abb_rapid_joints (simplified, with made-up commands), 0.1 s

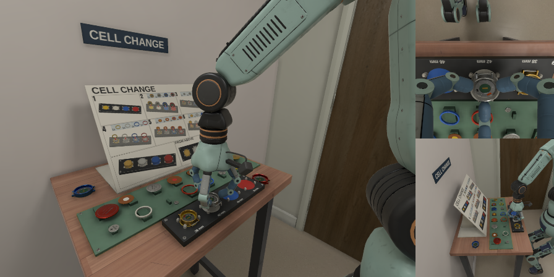R joints -20 -4 129 -6 45 -36, 295 109 898, 0 0 -100, 51 86 0, 36, tips 0 -26 132, 23 13 132, -22 12 132. Torso joints 155. Base. Camera 27 396 1179, 67 -67 -31, -70 -71 3
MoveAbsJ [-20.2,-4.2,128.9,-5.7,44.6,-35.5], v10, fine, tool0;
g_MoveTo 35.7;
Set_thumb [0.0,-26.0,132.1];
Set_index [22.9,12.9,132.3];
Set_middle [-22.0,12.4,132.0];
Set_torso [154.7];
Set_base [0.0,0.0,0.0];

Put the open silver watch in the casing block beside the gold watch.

MoveAbsJ [-19.9,-4.0,129.4,-5.1,43.6,-35.2], v30, fine, tool0;
g_MoveTo 20.7;
Set_thumb [0.0,-21.3,129.4];
Set_index [15.7,8.9,128.2];
Set_middle [-14.8,8.6,128.0];
Set_base [-0.2,-0.1,0.0];
